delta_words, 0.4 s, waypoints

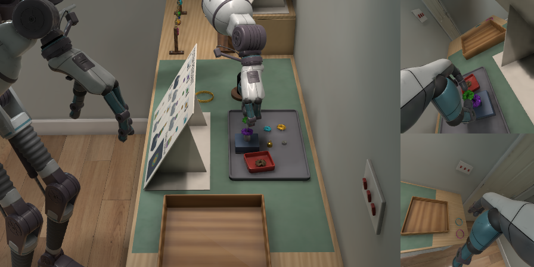R -232 730 1131, 0 100 0, 85 0 -52, 119, tips 21 -14 152, 30 130 154, 6 130 155. L 129 1045 1605, 0 100 0, -17 0 99, 15, tips 25 -31 134, 27 -78 136, 9 -56 79. Base. Camera 1150, -1 56 83, 100 2 0

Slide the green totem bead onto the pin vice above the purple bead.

Rt500500500 L down 11 close 15t499496497i501508496m500500500 B500500500
